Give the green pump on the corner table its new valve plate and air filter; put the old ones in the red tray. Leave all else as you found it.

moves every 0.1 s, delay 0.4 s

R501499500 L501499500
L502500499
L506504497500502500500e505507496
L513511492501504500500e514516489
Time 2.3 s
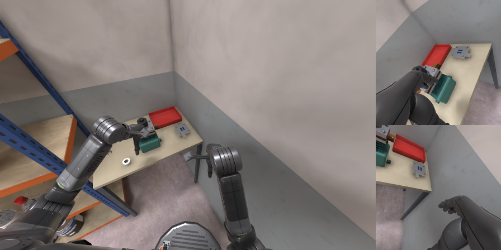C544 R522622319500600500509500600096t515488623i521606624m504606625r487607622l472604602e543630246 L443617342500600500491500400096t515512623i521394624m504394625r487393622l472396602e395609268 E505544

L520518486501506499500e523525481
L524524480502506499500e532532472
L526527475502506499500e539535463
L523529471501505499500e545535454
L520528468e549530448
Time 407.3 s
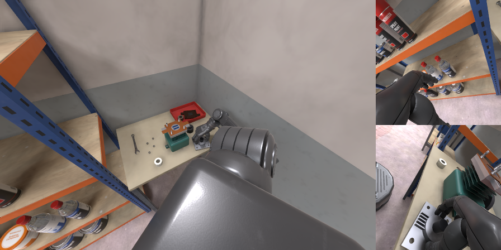C547 R520668370500600500403500476054t515510625i524579625m506579625r490540566l479539560e569610308 L400640230500600500580500441096t515512623i521394624m504394625r487393622l472396602e469630170 E442547

Rt501523497i499491499m500492498r500500497
Rt502530494i499488497m500488496r500500497l501500497
R498499500t502528495i499488498r500500497
Rt502529494i499485497m500485496r500500497l501501497
R498497500r500500497
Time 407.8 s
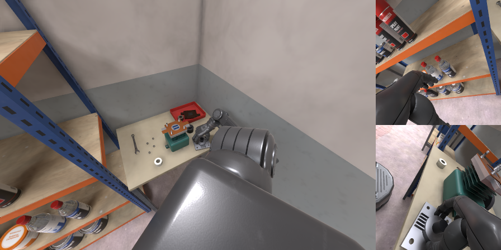C547 R520668370500600500403500476050t515511624i524576625m506577625r490540565l479539558e569610308 L400640230500600500580500441096t515512623i521394624m504394625r487393622l472396602e469630170 E442547

R499495500r500500497l500500498
R499492500r500500497l500500498
R499489500
R499486500r500501498l500501498
R499484499
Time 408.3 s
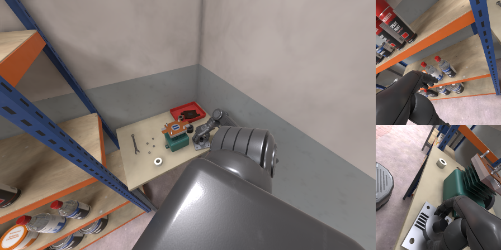C547 R520668370500600500403500476049t515513624i524576625m506577625r490540561l479540555e569610308 L400640230500600500580500441096t515512623i521394624m504394625r487393622l472396602e469630170 E442547

R499487499
Rr500501499l500501499
hold
hold
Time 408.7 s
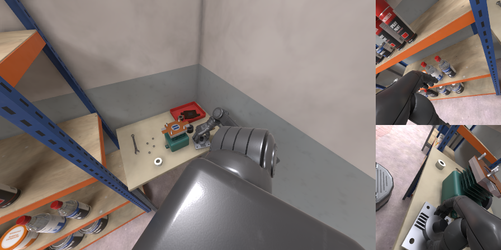C547 R520665370500600500403500476049t515513624i524576625m506577625r490541558l479540553e570609308 L400640230500600500580500441096t515512623i521394624m504394625r487393622l472396602e469630170 E442547

R498485500r499501499
R498471500
R499454500e507492504
R499445500e508490506
R498437500e508487510
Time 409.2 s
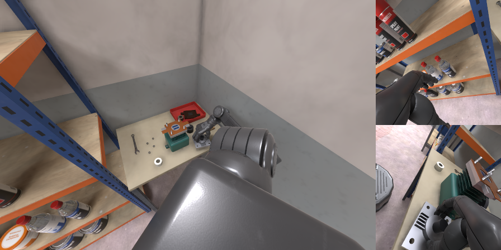C547 R520662369500600500403500476049t515513624i524576625m506577625r490542557l478542552e571609308 L400640230500600500580500441096t515512623i521394624m504394625r487393622l472396602e469630170 E442547

R496436500e508484514
R490438500e504484518
R480442501499499500500e499484524
R464453502500495500500
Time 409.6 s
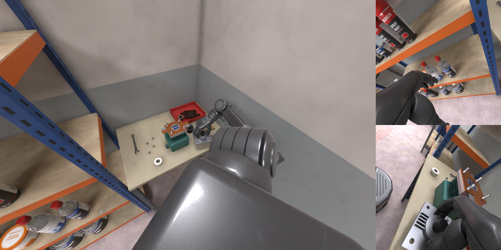C547 R520642370500600501403500476049t515513624i524576625m506577625r490542556l478542551e574605310 L400640230500600500580500441096t515512623i521394624m504394625r487393622l472396602e469630170 E442547

R451466502500490500500
R442482502500488500500
R439492503500488500500
R439500503501488501500
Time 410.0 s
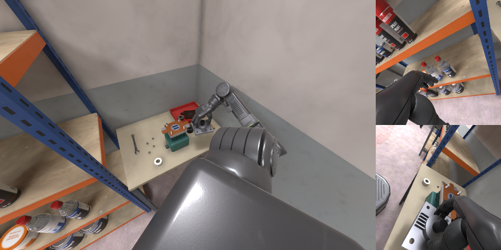C547 R513621370500600500404500474049t515513624i524576625m506576625r490542556l478542551e574599320 L400640230500600500580500441096t515512623i521394624m504394625r487393622l472396602e468630170 E442547

R444503503501489501500
R458506501501493501500
R474508501
R488506500
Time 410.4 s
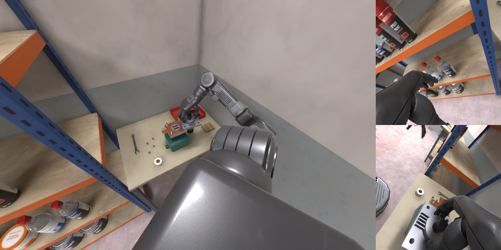C547 R494617371501600500408501460049t515513624i524576625m506577625r490542556l478542551e565592335 L400640230500600500580500441096t515512623i521394624m504394625r487393622l472396602e469630170 E442547

R496502500500500501500
hold
hold
hold
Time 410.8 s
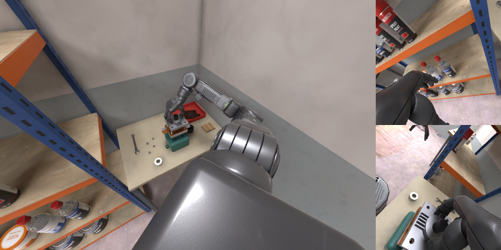C547 R480620371500600501412501453049t515513624i524576625m506577625r490542556l478542551e558590340 L400640230500600500580500441096t515512623i521394624m504394625r487393622l472396602e469630170 E442547

R499499498t503529494r500501499l500500499
R499501498
R499503497
R499504498
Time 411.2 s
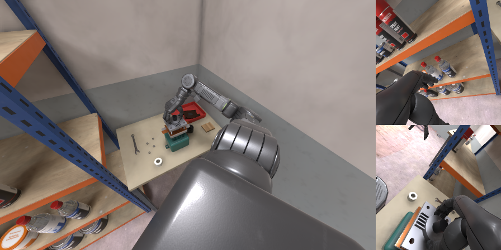C547 R480620371500600501412500453049t515513624i524576625m506577625r490542556l478542551e558590340 L400640230500600500580500441096t515512623i521394624m504394625r487393622l472396602e469630170 E442547

R499504499
R499504500
R499504499
R499504499
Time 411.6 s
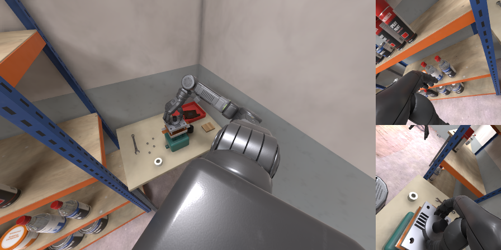C547 R480622371499600501412500453049t516513624i524576625m506576625r490543556l478542551e558591339 L400640230500600500580500441096t515512623i521394624m504394625r487393622l472396602e469630170 E442547

R499503499
R499503499
R499504499
R499504499
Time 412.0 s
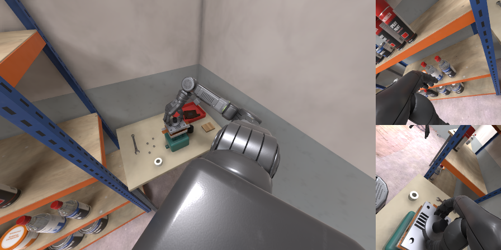C547 R480624371500600501412500453049t516513624i524576625m506576625r490543556l478542551e558592339 L400640230500600500580500441096t515512623i521394624m504394625r487393622l472396602e469630170 E442547

R499504499
R499504499
R499504500
R499502500
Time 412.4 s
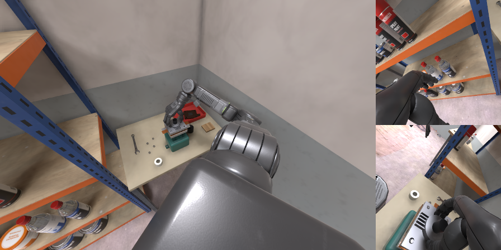C547 R480627371499600501412500453049t516513624i524576625m506576625r490543556l478542551e558593338 L400640230500600500580500441096t515512623i521394624m504394625r487393622l472396602e469630170 E442547

R499498499
hold
R499498500
hold
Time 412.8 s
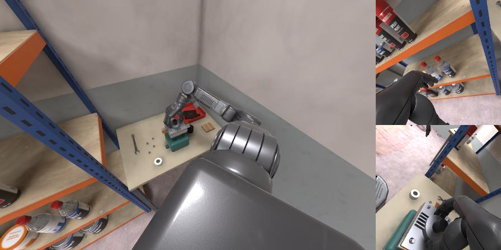C547 R479628371499600501412500453049t516513624i524576625m506576625r490543556l478542551e558593338 L400640230500600500580500441096t515512623i521394624m504394625r487393622l472396602e469630170 E442547

hold
R499498499
R499499499t501515498i499492499m500492498
Rt501500500i500500501m500499500
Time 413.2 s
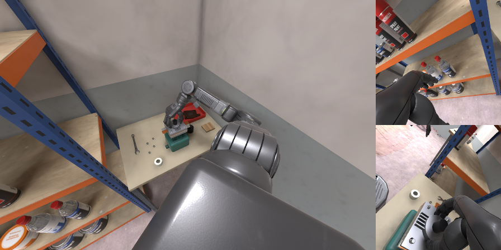C547 R480628371500600501412500453049t516512624i524576625m506576625r490543556l478542551e558593338 L400640230500600500580500441096t515512623i521394624m504394625r487393622l472396602e469630170 E442547

Rt500499500i500501500m500501500
Rt500499500i500502500m500502500
Rt500499500i500502500m500502500
Rt500498500i500503500m500503500
Rt500493500i500508500m500509500r500498504l501499503
Rt499493500i499510500m500510500l500499503
Rt499496500r500498507l501498506
Rr500499505l500499503
R499495500r500500504
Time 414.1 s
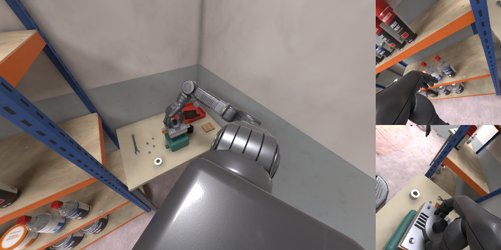C547 R480628371499600501412500453057t516509625i525580626m506580626r490543556l478542551e558593338 L400640230500600500580500441096t515512623i521394624m504394625r487393622l472396602e469630170 E442547

R499486500t500501500r500500502l500500502
R499479500r500500502
R499479499r500500502
R499484499r500500502l501500502
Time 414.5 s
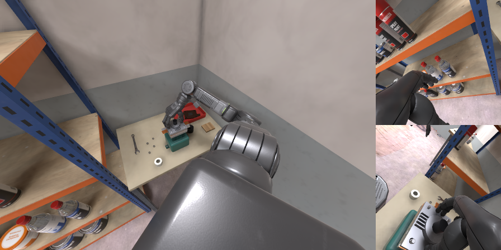C547 R480628371499600501412500453071t515503625i524589626m506589626r490540563l478540556e558593338 L400640230500600500580500441096t515512623i521394624m504394625r487393622l472396602e469630170 E442547

hold
hold
hold
R499494500
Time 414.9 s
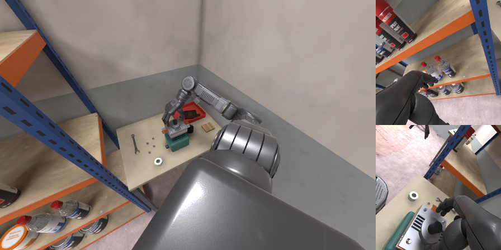C547 R480620371499600501412500453070t515504625i524589626m506589626r490540565l478539558e558590340 L400640230500600500580500441096t515512623i521394624m504394625r487393622l472396602e469630170 E442547

R499488500
R499485500
R498488499
R499492499
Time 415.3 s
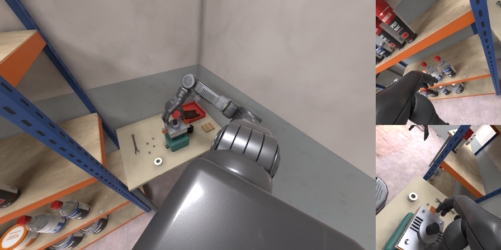C547 R480619371500600501412500453070t515504625i524589626m506589626r490540566l479539559e558590340 L400640230500600500580500441096t515512623i521394624m504394625r487393622l472396602e469630170 E442547

hold
hold
hold
hold
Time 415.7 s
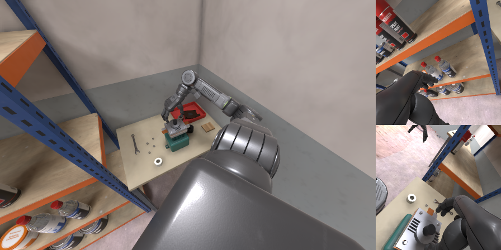C547 R480615371499600501412500453070t515504625i524589626m506589626r490540566l479539559e558588341 L400640230500600500580500441096t515512623i521394624m504394625r487393622l472396602e469630170 E442547

Rt500498500i499503500m500495498
Rt500493500i497508500m499477490
Rt500488499i494513499m499462472
Rt500486498i494512498m500462460
Ri498508498m499478463
Ri498505499m500491479
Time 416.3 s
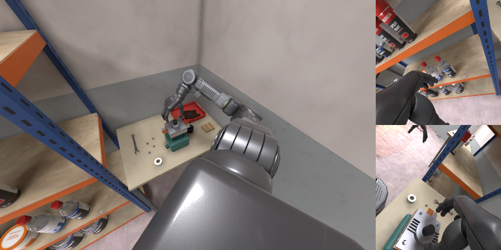C547 R480615371499600501412500453070t515502625i522592626m506581623r490540566l479539559e558588341 L400640230500600500580500441096t515512623i521394624m504394625r487393622l472396602e469630170 E442547

Rt500498500i498502500m501499490
Rm501500495
Ri498499500
R497499501
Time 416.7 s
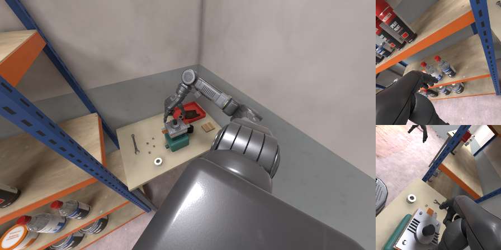C547 R480615371499600501412500453071t515489623i518605624m505544580r490540566l479539559e558588341 L400640230500600500580500441096t515512623i521394624m504394625r487393622l472396602e469630170 E442547

R490497507
R482494514500501500500t500503501i500498501
R476497516500506501500t500508501i500492500
R473504512500512501500t500511501i500488500
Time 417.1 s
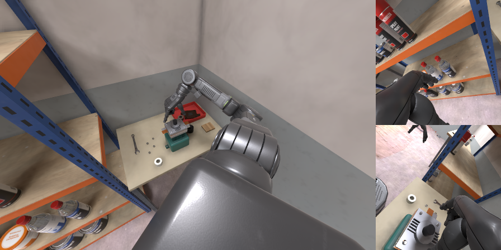C547 R480615371499600501412500453071t515488623i516603625m506544575r490540566l479539559e558588341 L400640230500600500580500441096t515512623i521394624m504394625r487393622l472396602e469630170 E442547

R474509508500517500500t500512500i500489496
R475510505500520500500t500510498i500489489
R475510505501521500500t500511492i501488483
R474512504501522501500t501513483i501489486
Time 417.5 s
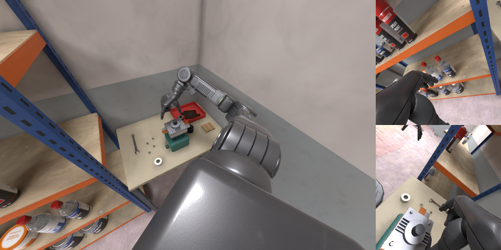C547 R472615376499600501409499459059t515495624i516594626m506544575r490540566l479539559e552587345 L400640230500600500580500441096t515512623i521394624m504394625r487393622l472396602e469630170 E442547

R472513504500522501500i501490493
R472514503500521500500t500509489i501490498
R472515503500521500500t500510496i500495500
R474515501500521500500t501511499i501495500
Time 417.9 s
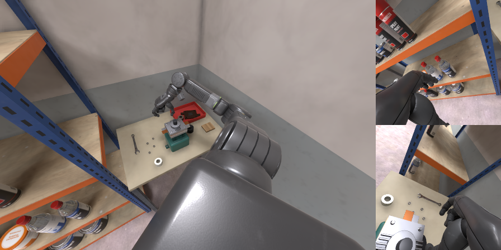C547 R463619378500600501401500485035t516511617i516578609m506544575r490540566l479539559e548591344 L400640230500600500580500441096t515512623i521394624m504394625r487393622l472396602e469630170 E442547

R475515499500522500500t500501499i500498499m500500499
R476514498501522500500t500503499i501493498m500500497r500500498l500500498
R478514496501521500500t500499500i500499500m500499500r500499500l500500501
R478514494500521501500i500500501m500500501
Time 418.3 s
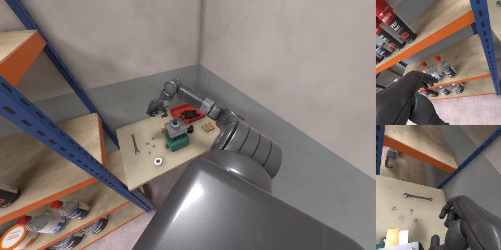C547 R451626380500600500402500517017t517524606i517568608m506544575r490540566l479539559e542596343 L400640230500600500580500441096t515512623i521394624m504394625r487393622l472396602e469630170 E442547

R480514492500521501500t501502501i500501501r500500501l500500501
R481515491500522500500t500505499i500495498m500500499r500501499l500500499
R482515490500522500500t500502500i499500500m499500500r500501500l500499500
R483515489500522500500t500501500i500501501
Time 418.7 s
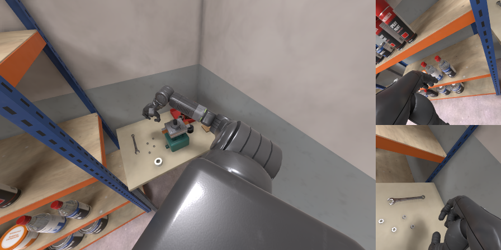C547 R444631379500600501409499541016t517524606i518566607m506543574r490540566l479539559e535602340 L400640230500600500580500441096t515512623i521394624m504394625r487393622l472396602e469630170 E442547

R485516489500521500500m500500501l501500501
R487516489500521500500i500501500
R488517490500521500500
R489520491500520500500
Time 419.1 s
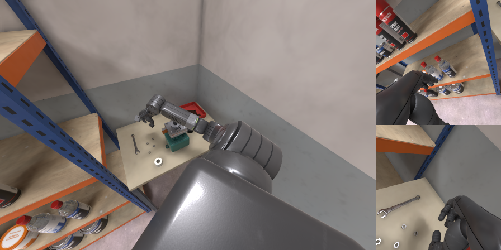C547 R437637375499600500425499566013t517527606i517565607m506543574r490541566l478539560e527609334 L400640230500600500580500441096t515512623i521394624m504394625r487393622l472396602e469630170 E442547

R489532492500514499500
R489545492500508499500
R492554495
R496554497
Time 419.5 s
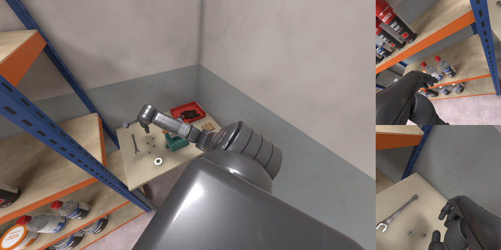C547 R433644372499600500446500584013t517527606i518566608m506543574r490541566l479539560e519615328 L400640230500600500580500441096t515512623i521394624m504394625r487393622l472396602e469630170 E442547

R500543500
R500530500
R500515500
R500506499
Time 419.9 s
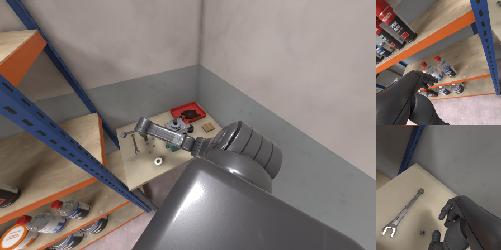C547 R430663370500600500452500588013t517527606i518566608m506543574r490541566l479539560e516619321 L400640230500600500580500441096t515512623i521394624m504394625r487393622l472396602e470630170 E442547

hold
hold
hold
hold
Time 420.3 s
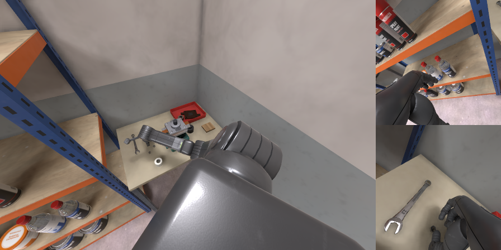C547 R430671370500600500452500588013t517527606i518566608m506543574r490541566l479539560e515620319 L400640230500600500580500441096t515512623i521394624m504394625r487393622l472396602e469630170 E442547

hold
R500499500
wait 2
R501505500501503500500t500501500
R502512500501506500500
R501515499500506500500
R500511500
hold
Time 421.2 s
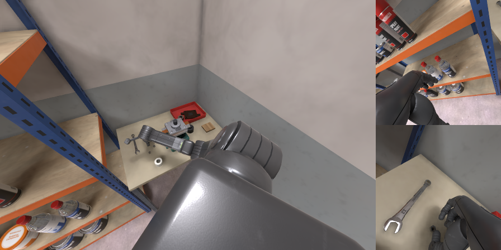C547 R430672370500600501454499589013t517527606i518566608m506543574r490541566l479539560e515620319 L400640230500600500580500441096t515512623i521394624m504394625r487393622l472396602e469630170 E442547

R500502500
hold
hold
hold
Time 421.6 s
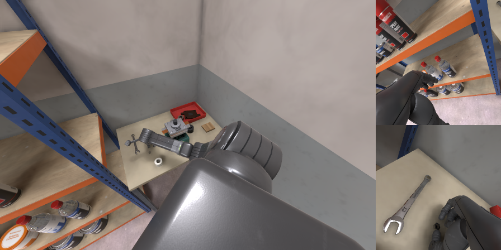C547 R430676370500600500457500590012t517528606i518566608m506543574r490541566l479539560e514621317 L400640230500600500580500441096t515512623i521394624m504394625r487393622l472396602e469630170 E442547

hold
hold
R500500500t500505500i500495500
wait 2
Ri500495500
Rt500501500i500495500
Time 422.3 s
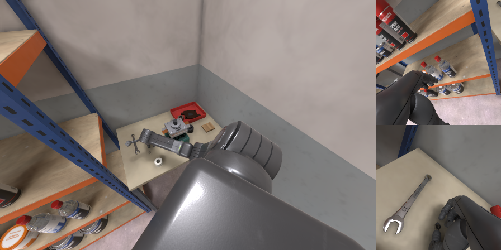C547 R430677370500600500457500590011t517529606i517566608m506543574r490541566l479539560e514621317 L400640230500600500580500441096t515512623i521394624m504394625r487393622l472396602e469630170 E442547

Rt500501500i500495500
Rt500503500i500495500
Rt500500499i500499499l500500499
R500501500t501502498i501497498m500500497r500500497l500500497
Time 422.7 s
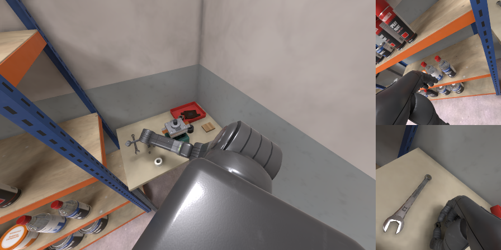C547 R430677370500600500457500590004t517533607i518559608m506543574r490541566l479539560e514621317 L400640230500600500580500441096t515512623i521394624m504394625r487393622l472396602e469630170 E442547

Ri501497497
Rt501504498i501496498m500500497r500500497
R499500499m500500497r500500497l501500497
Rm500500497
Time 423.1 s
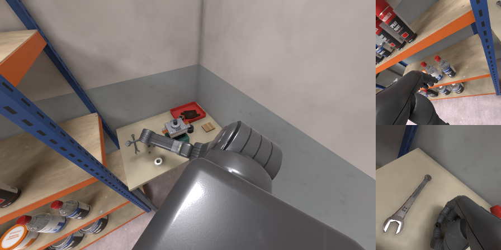C547 R430677370500600500457500590003t517533606i518558608m506543574r490541566l479539559e514621317 L400640230500600500580500441096t515512623i521394624m504394625r487393622l472396602e469630170 E442547

Rm500500497r500500497
R500501500m500500497r500500497l500501498
hold
Rm500500497r500501498l500501498
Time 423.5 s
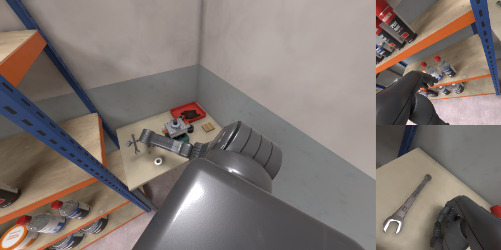C547 R430677370500600500457500590002t518534606i519558608m506543569r490540561l479539555e514621317 L400640230500600500580500441096t515512623i521394624m504394625r487393622l472396602e469630170 E442547

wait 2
R500497500t499503499m500501499r499501499l500501499
R499492500
R497482500
R494472500
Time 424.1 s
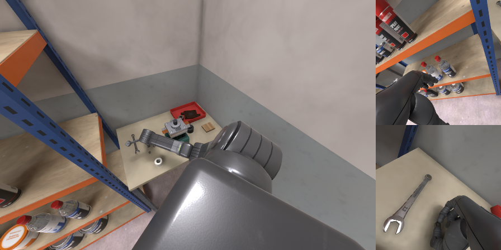C547 R430677370500600500457500590002t518534606i519558608m506543565r490541558l479540553e514621317 L400640230500600500580500441096t515512623i521394624m504394625r487393622l472396602e469630170 E442547

R488459499
R484449498
R490442497
R503443495501498499500
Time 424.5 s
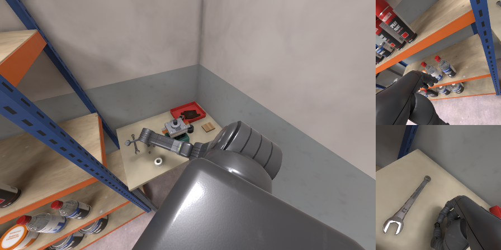C547 R430673370500600500457500590002t517534606i519557608m506544564r490542557l478541552e514620318 L400640230500600500580500441096t515512623i521394624m504394625r487393622l472396602e469630170 E442547

R520452494502492497500
R531464492504485495500e535493517
R543472491505481494500
R551475490505479494500
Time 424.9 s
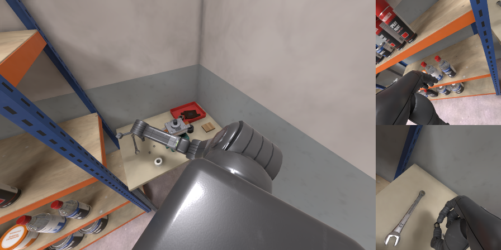C547 R427651369500600501457499590002t517534606i519557608m506544564r490542557l478541552e511618321 L400641230500600500580500441096t515512623i521394624m504394625r487393622l472396602e470630170 E442547

R556477489504480495500
R557479489504480495500
R555480489504480494500
R552481490504480494500
